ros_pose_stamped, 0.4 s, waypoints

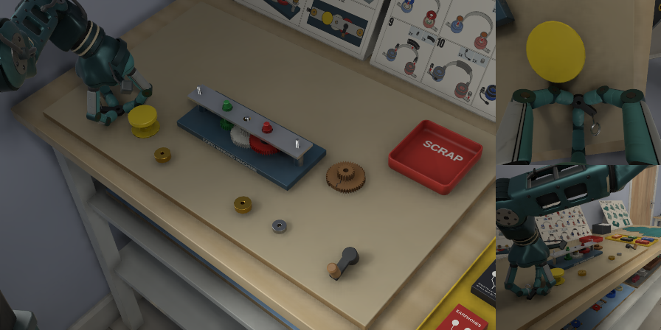R 492 -8 13, 0 -1 -100, -19 98 -1, 19, tips 0 -18 137, 15 9 137, -15 9 137. Base. Camera -441 -454 894, 67 16 -72, 13 -99 -9
pose: {position: {x: 0.4920, y: -0.0083, z: 0.0134}, orientation: {x: 0.096, y: -0.995, z: 0.003, w: 0.001}}
gripper: {position: 0.0185}
thumb: {thumb_x: 0.0000, thumb_y: -0.0176, thumb_z: 0.1368}
index: {index_x: 0.0155, index_y: 0.0089, index_z: 0.1369}
middle: {middle_x: -0.0149, middle_y: 0.0086, middle_z: 0.1368}
base: {forward: 0.0000, left: 0.0000, turn_left: 0.000}

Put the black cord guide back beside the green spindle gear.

pose: {position: {x: 0.4921, y: -0.0084, z: 0.0121}, orientation: {x: 0.096, y: -0.995, z: 0.003, w: 0.002}}
gripper: {position: 0.0030}
thumb: {thumb_x: 0.0000, thumb_y: -0.0156, thumb_z: 0.1348}
index: {index_x: 0.0100, index_y: 0.0057, index_z: 0.1332}
middle: {middle_x: -0.0106, middle_y: 0.0054, middle_z: 0.1331}
